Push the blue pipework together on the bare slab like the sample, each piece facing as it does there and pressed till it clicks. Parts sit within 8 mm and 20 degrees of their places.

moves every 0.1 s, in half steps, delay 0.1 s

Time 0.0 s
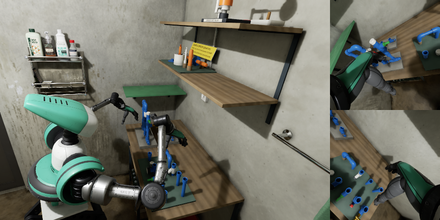C525 R519653464500600500580500559096t515488623i521606624m504606625r487607622l472604602e498653378 L444667551500600500419500442096t515512623i521394624m504394625r487393622l472396602e352664551

hold
R498494499 L500494500
R498484499e497482497 L499484498e503494497
R499470498e492464493 L499470498e504484495
R497454497501500498500e488448490 L496456499501500498500e503468490
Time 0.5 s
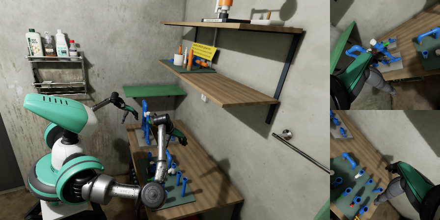C525 R519651464500600500580500559096t515488623i521606624m504606625r487607622l472604602e498652378 L444665551500600500419500442096t515512623i521394624m504394625r487393622l472396602e353663551

R497448497e488444492 L496450499e505462491
R498440499e488440499 L499440498e509458492
R500448500e490446497 L500446500e509458492
R500458500e491452495 L502458501e502462492
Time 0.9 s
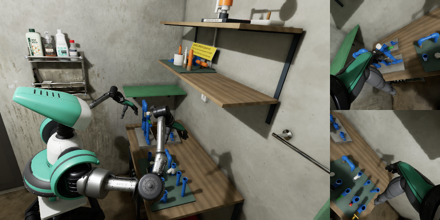C525 R519640463501600500580499559096t515488623i521606624m504606625r487607622l472604602e496640377 L443654550501600500419501442096t515512623i521394624m504394625r487393622l472396602e354656549

R502462501e491456495 L500462500e500464492
R500458500e491454495 L500458500e502462492
R500458500e491454495 L500458500e502460492
R500462500e491456495 L500462500e500462492
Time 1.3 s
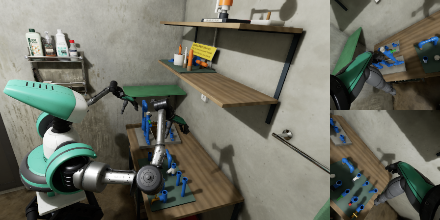C525 R519632463501600500580499559096t515488623i521606624m504606625r487607622l472604602e494630376 L443645551501600500419501442096t515512623i521394624m504394625r487393622l472396602e355648548

R500456500e491452495 L500456500e500458492
R500454500e491448495 L500454500e500456492
R500454500e493448496 L500454500e500456492
R500454500e492448498 L500454500e502456492
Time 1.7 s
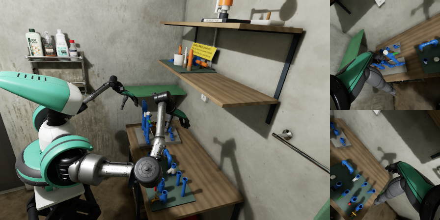C525 R519623463501600500580499559096t515488623i521606624m504606625r487607622l472604602e492620376 L444637551501600500419500442096t515512623i521394624m504394625r487393622l472396602e355640546

R502454501e492448498 L500454500e504456493
R502456501e493448496 L500456500e504458493
R502460501e495450496 L502460501e502460494
R500466500e495456494 L502468501499500502500e502464494
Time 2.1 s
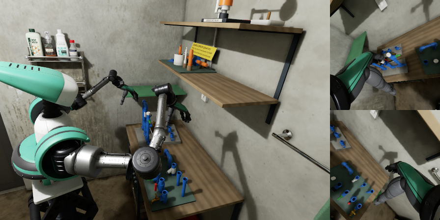C525 R519613464501600500580499559096t515488623i521606624m504606625r487607622l472604602e491607375 L444626551501600500419501442096t515512623i521394624m504394625r487393622l472396602e356629544

R500478500e495468494 L500480500e502476494
Re499482498 L500490500e504492495
R502500501499500502500
hold
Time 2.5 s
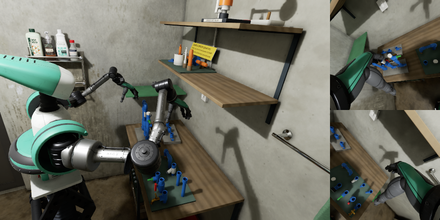C525 R519610464501600500580499559096t515488623i521606624m504606625r487607622l472604602e490603374 L444624551500600500419500442096t515512623i521394624m504394625r487393622l472396602e356626543

hold
hold
R498496499
B500501498
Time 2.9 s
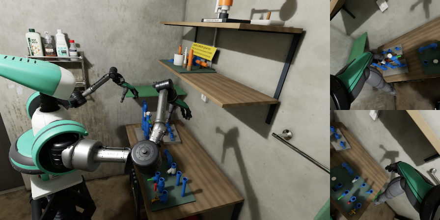C525 R519610464500600500580500559096t515488623i521606624m504606625r487607622l472604602e490603374 L444624551500600500419500442096t515512623i521394624m504394625r488393622l472396602e356627543

B499503493
B498506486
B497509477
B497513469
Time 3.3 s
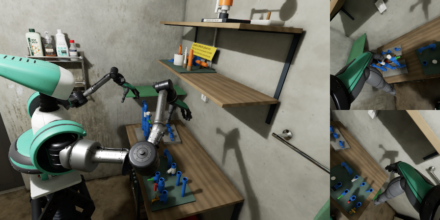C525 R519610461500600500582500557096t515488623i521606624m504606625r487607622l472604602e488603373 L446624550500600500417500444096t515512623i521394624m504394625r487393622l472396602e357627544

B496517461
B495520454
B495523447
B495525441
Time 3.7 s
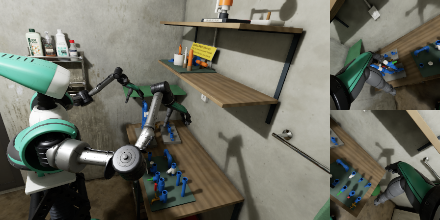C525 R517610450500600500588500548096t515488623i521606624m504606625r487607622l472604602e477603367 L454624547500600500411500454096t515512623i521394624m504394625r487393622l472396602e365627551

B494528434
B493530429
B493532424
B493534420
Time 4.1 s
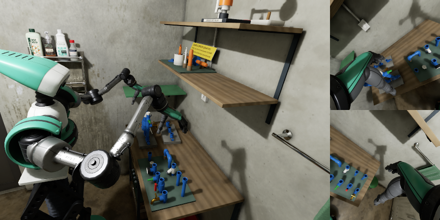C525 R511610432500600500595500530096t515488623i521606624m504606625r487607622l472604602e457603358 L467624539500600500404500471096t515512623i521394624m504394625r487393622l472396602e379627559

B493536416
B493537413
B493538412
B492538410
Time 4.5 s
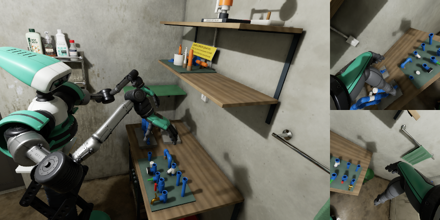C525 R498610412500600500600500507096t515488623i521606624m504606625r487607622l472604602e430603353 L481624527500600500400500494096t515512623i521394624m504394625r487393622l472396602e400627566

B492539410
B492538409
B493538411
B493537412
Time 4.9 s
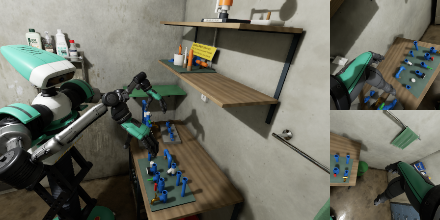C525 R480610395500600500598500482096t515488623i521606624m504606625r487607622l472604602e399603355 L491624510500600500402500520096t515512623i521394624m504394625r487393622l472396602e423627569

B493537415
B492535418
B493533422
B493531426
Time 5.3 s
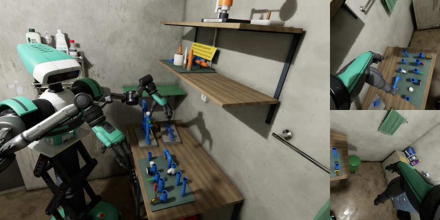C525 R460610384500600500591500459096t515488623i521606624m504606625r487607622l472604602e371603363 L498624492500600500409500542096t515512623i521394624m504394625r487393622l472396602e446627565

B494529431
B494527437
B495524444
B495521451
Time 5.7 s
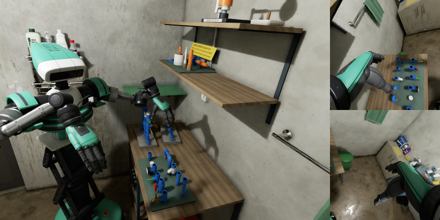C525 R442610378500600500582500443096t515488623i521606624m504606625r487607622l472604602e350603375 L500624477500600500419500558096t515512623i521394624m504394625r487393622l472396602e463627558

B495518458
B496515465
B497511473
B498508481
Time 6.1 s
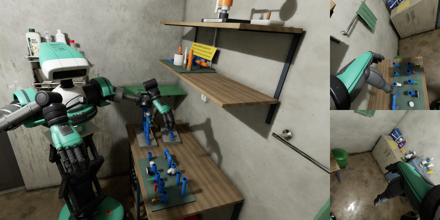C525 R431610376500600500575500434096t515488623i521606624m504606625r487607622l472604602e338603385 L500624468500600500426500567096t515512623i521394624m504394625r487393622l472396602e473627553

B499505489
hold
hold
hold
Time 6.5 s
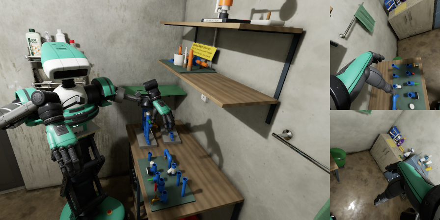C525 R428610376500600500573500432096t515488623i521606624m504606625r487607622l472604602e335603388 L500624466500600500428500569096t515512623i521394624m504394625r487393622l472396602e476627551

hold
hold
hold
hold
hold
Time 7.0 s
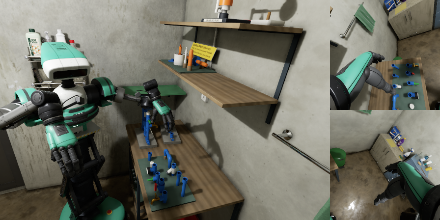C525 R428610376500600500573500432096t515488623i521606624m504606625r487607622l472604602e335603388 L499624466500600500428500569096t515512623i521394624m504394625r487393622l472396602e476627551

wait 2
Lr500501500
Li501500500m501500500r500518501l500505503
Li502500500r500547490l503533506
Li502500500m502500500r502561461l507560489
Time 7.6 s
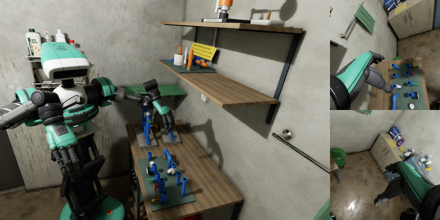C525 R428610376500600500573500432096t515488623i521606624m504606625r487607622l472604602e335603388 L499624466500600500428500569096t515512623i521394624m504394625r488399622l472397603e476627551

Lr503541450l507555459
Lr502515460l502526455
hold
Ll501500493
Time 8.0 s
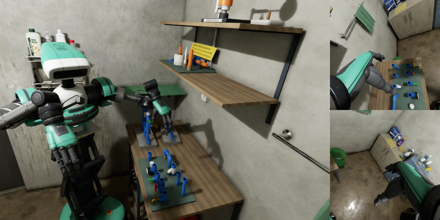C525 R428610376500600500573500432096t515488623i521606624m504606625r487607622l472604602e335603388 L499624466500600500428500569096t515512623i523394624m506394625r490459573l479462570e476627551

Lr500500498l501500496
Ll501500498e502482513
Lr500500499e504464528
Ll500500499e505452535
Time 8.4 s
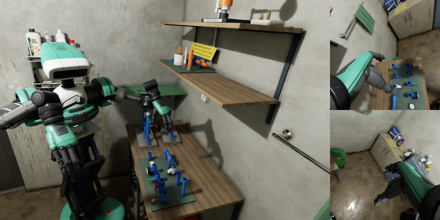C525 R428610376500600500573500432096t515488623i521606624m504606625r487607622l472604602e335603388 L499624466500600500428500569096t515512623i523394624m506394625r490460567l479461560e476626551

Le503450534
Le500456527
Le499458527
hold
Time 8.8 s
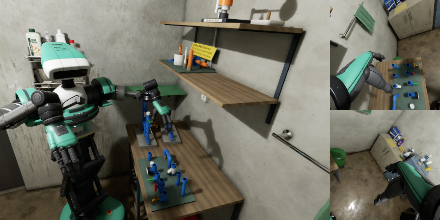C525 R428610376500600500573500432096t515488623i521606624m504606625r487607622l472604602e335603388 L499624466500600500428500569096t515512623i523394624m506394625r490460566l479461560e477616558

Le499484512
hold
hold
hold
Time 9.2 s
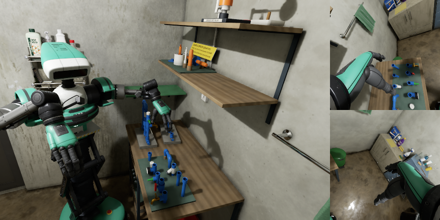C525 R428610376500600500573500432096t515488623i521606624m504606625r487607622l472604602e335603388 L499624466500600500428500569096t515512623i523394624m506394625r490460566l479461560e476612560

L504504516500490500500t500496501i500507501m500504500
L508514531500480500500t500491501i500512501m500509500
L511534547500470500500t500489501i500514500m500512500
L509554555500464500500t500487500i501512500m500512500
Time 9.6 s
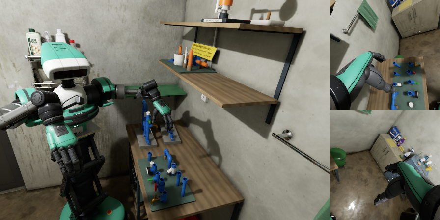C525 R428610375500600500573500432096t515488623i521606624m504606625r487607622l472604602e335603388 L500626470500600500422500563087t515505624i523405625m506401625r490460566l479461560e476612563

L509566557500460500500t500488500i501512500m500512500
L505570556500460500500t500488500i500511500m500512500
L503572553500460500500t500494500i500505500m500511500
L501572552502460499500t500496500i500503500m500505500
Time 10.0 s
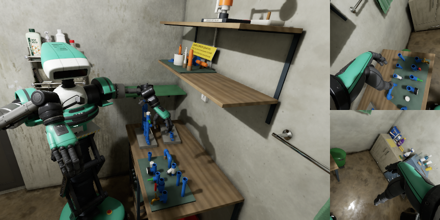C525 R428610376500600500573500432096t515488623i521606624m504606625r487607622l472604602e335603388 L502639481500600499408500539057t515490624i524420625m506416625r490460566l479461560e472613573

L500572552502458499500t500496500m500504500
L496572551500458500500
L494574550500460500500i500502500
L492574550500460500500t500489499i499506500m500506499r500500498l500500498
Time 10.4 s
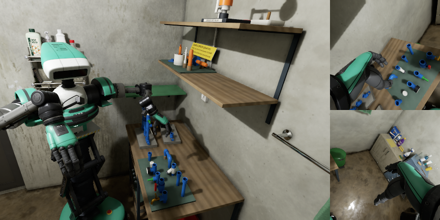C525 R428610376500600500573500432096t515488623i521606624m504606625r487607622l472604602e335603388 L501656493500600500400500508049t515486624i524422625m506422625r490460566l479461560e468614580

L490572549500460500500t500498500i500501500m500501500r500500499l501500500
L488572549500460500500t500501500i500498500m500498500r500500501l500500501
L484572547502460501500r500500501l500500501
L482574547502460501500
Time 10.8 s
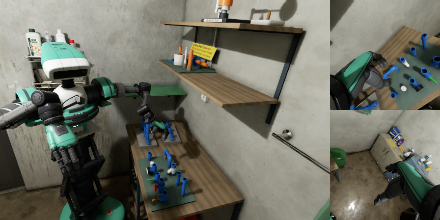C525 R428610376500600500573500432096t515488623i521606624m504606625r487607622l472604602e335603388 L500669501500600499401500483045t515483624i524423625m506423625r490460566l479461560e466615583

L480572546500460500500
L478572546500458500500
L474572547500458500500
L470572546500460500500
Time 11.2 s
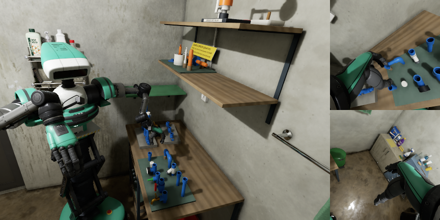C525 R428610376500600500573500432096t515488623i521606624m504606625r487607622l472604602e335603388 L495684511500600500410500456047t515484624i524422625m506422625r490460566l479461560e465617583

L468570545500460500500
L467568542502460501500
L468562539502462501500
L469556535500466500500e502512492
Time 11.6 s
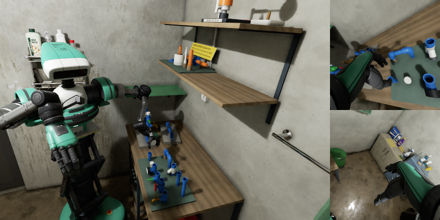C525 R428610376500600500573500432096t515488623i521606624m504606625r487607622l472604602e335603388 L489698519500600500426500433047t515484624i524422625m506422625r490460566l479461560e465621583

L473544530500474500500
L481532524500480500500
L488518513
L494506505500496500500
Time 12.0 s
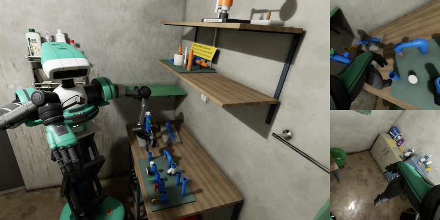C525 R428610376500600500573500432096t515488623i521606624m504606625r487607622l472604602e335603388 L484706525500600500439500421047t515484624i524422625m506422625r490460566l479461560e465623582

hold
hold
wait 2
L501516496t500494500i500505500m500505500
L500534494
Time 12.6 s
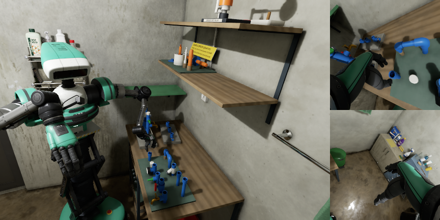C525 R428610376500600500573500432096t515488623i521606624m504606625r487607622l472604602e335603388 L484707525500600500439500421047t515484624i524422625m506422625r490460566l479461560e465624582

L499546496i500505500m500505500
L499544498t500496500i500505500m500505500
L500534500i500505500m500505500
L500522500t500496500i500505500m500505500
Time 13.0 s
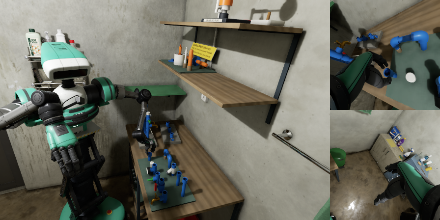C525 R428610376500600500573500432096t515488623i521606624m504606625r487607622l472604602e335603388 L484716524500600500439500421032t515477624i524430625m506430625r490460566l479461560e465629579

L500510500500500500500t500496500i500505500m500505500
Lt500496500i500505500m500505500
Lt500496500i500505500m500505500
L500500500t500501500i500503500m500499500
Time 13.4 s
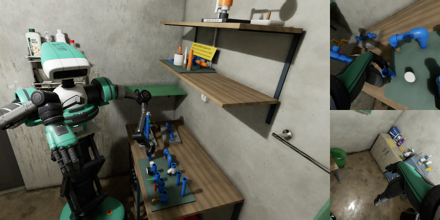C525 R428610376500600500573500432096t515488623i521606624m504606625r487607622l472604602e335603388 L484717524500600500439500421024t515474625i524435626m506434626r490460566l479461560e465629578

Lt500492498i499503499m500503498r500500499l500500499
Lt501484496i499506498m500507497r500500497l501500497
Lt502479494i499509497m500510497
Lr500500497l501499497
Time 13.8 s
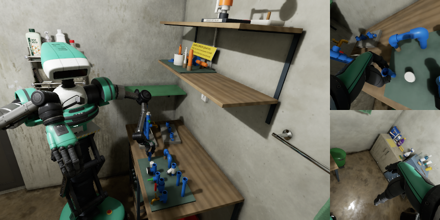C525 R428610376500600500573500432096t515488623i521606624m504606625r487607622l472604602e335603388 L484717524500600500439500421022t515473624i524436625m506435625r490460564l479461557e465630578

Lt502480494i498510497m499510496r500500497
Li498510497r500500497l500500498
Lr500500497l500500498
L500490500
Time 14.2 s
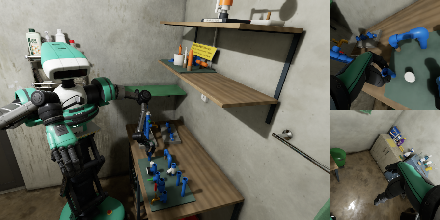C525 R428610376500600500573500432096t515488623i521606624m504606625r487607622l472604602e335603388 L484717524500600500439500421021t515472624i523437625m505435625r490460561l479460555e465630578

L500472500r500499497l500499498
L508454509
L522442523
L543440546500502500500r499499499l500499498
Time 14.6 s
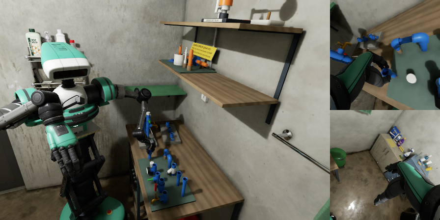C525 R428610376500600500573500432096t515488623i521606624m504606625r487607622l472604602e335603388 L485711525500600500439500421021t515473624i524437625m505435625r490459558l479459552e465627580

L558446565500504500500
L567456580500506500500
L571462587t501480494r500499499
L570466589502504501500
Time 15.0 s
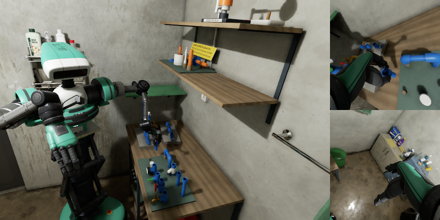C525 R428610376500600500573500432096t515488623i521606624m504606625r487607622l472604602e335603388 L498700541500600500437500422021t515473624i524437625m505435625r490458556l478459551e459610591

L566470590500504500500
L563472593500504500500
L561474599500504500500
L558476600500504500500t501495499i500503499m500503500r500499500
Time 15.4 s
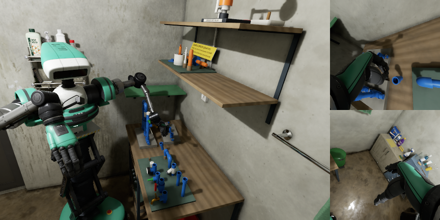C525 R428610376500600500573500432096t515488623i521606624m504606625r487607622l472604602e335603388 L510696557499600500435500424000t516456619i522445623m505444621r490458556l478459551e454602596

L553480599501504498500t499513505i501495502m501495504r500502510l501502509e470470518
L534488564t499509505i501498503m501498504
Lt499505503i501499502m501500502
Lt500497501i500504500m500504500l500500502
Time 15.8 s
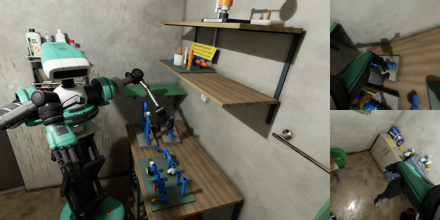C525 R428610376500600500573500432096t515488623i521606624m504606625r487607622l472604602e335603388 L519692573500600500433500425007t515464624i523442626m506442625r490460565l479461559e448595600

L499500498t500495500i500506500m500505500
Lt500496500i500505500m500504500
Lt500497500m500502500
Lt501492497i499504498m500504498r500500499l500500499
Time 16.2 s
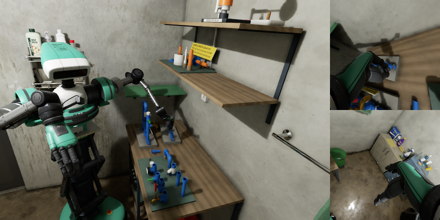C525 R428610376500600500573500432096t515488623i521606624m504606625r487607622l472604602e335603388 L519692572500600500433500425000t515459624i524448626m506447625r490460566l479461560e448595600

Lt501485494i498508497m499507497r500500497l500500497
L501494496501504498500t501490496i499504498m499503498r500500498l500500498
L503486488501510496500t500507501i501490501m500489501l501500500
L505482474502520492500t500526502i501473502m501475502r500500502l500500502
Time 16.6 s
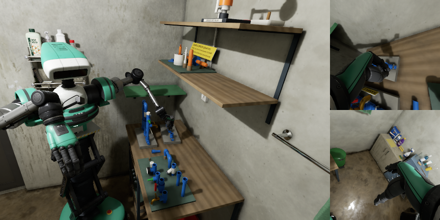C525 R428610376500600500573500432096t515488623i521606624m504606625r487607622l472604602e335603388 L519692572501600501432501427000t515456623i524448625m506448624r490460564l478461557e448595600

L509486461503528488500t500532501i500473500m501472501
L509490453506532485500i499481499m500481500l500500501
L511494447509534484500r500500501
L510496443509536484500
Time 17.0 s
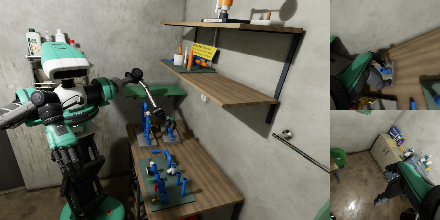C525 R428610376500600500573500432096t515488623i521606624m504606625r487607622l472604602e335603388 L521689564510599503420509441052t515486624i524420626m506419626r490460566l478461559e448594600

L508500442509536484500i500499500
L506500443511536484500
L506502443513536485500
L504502443513536485500
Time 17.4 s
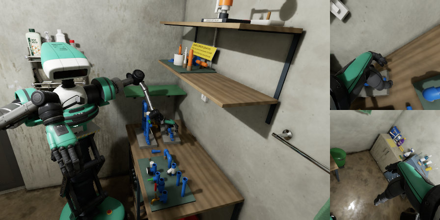C525 R428610376500600500573500432096t515488623i521606624m504606625r487607622l472604602e335603388 L523689552523597507409524467055t515489624i524418626m506418626r490460566l479461559e451598598

L502504442513536485500
L498506443515536485500
L493508444516534488500
L486510446517534486500
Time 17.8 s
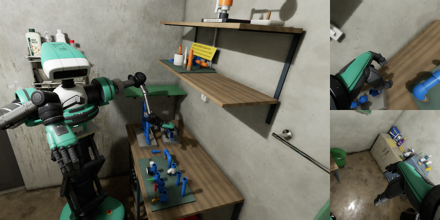C525 R428610376500600500573500432096t515488623i521606624m504606625r487607622l472604602e335603388 L524690542533594509406534490055t515489624i524418626m506418626r490460566l479461559e453601597

L478512446517534486500
L467516455518534487500
L459518467520532487500
L451522482520532487500
